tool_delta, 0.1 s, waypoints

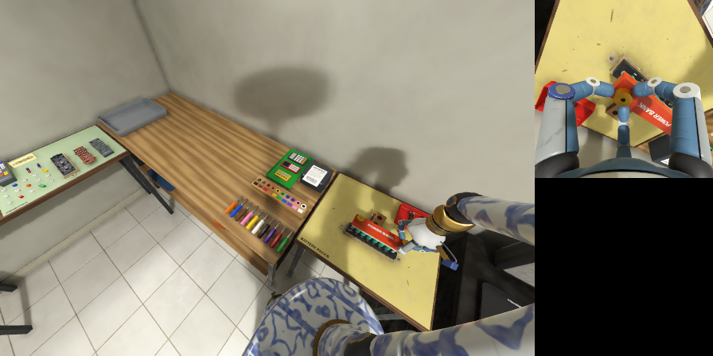R 469 615 210, 0 100 0, -90 0 44, 30, tips 0 -23 132, 20 11 133, -20 11 132. Base. Camera 1505, 0 77 63, 100 0 0

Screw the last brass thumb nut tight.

R500500500500501418499t500499500i499500500m501499500 B500501500
